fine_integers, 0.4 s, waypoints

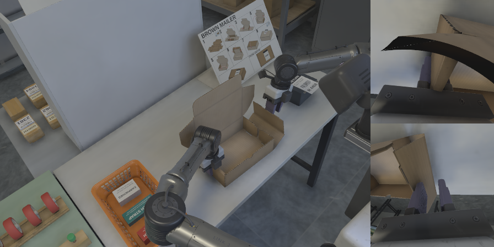R 550 -198 898, 0 24 -97, 1 -97 -24, 25. L 551 118 804, 0 0 -100, 1 -100 0, 9. Base. Camera 16 497 1743, 60 -35 -72, -60 -79 -12
55039,-19798,89789,-29010,-76,-8,2515,55080,11801,80437,-31385,-86,0,887,0,0,0

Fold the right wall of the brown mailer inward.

54997,-17728,90199,-29002,-76,-12,5969,54952,11626,79838,-31389,41,12,0,1,-1,0
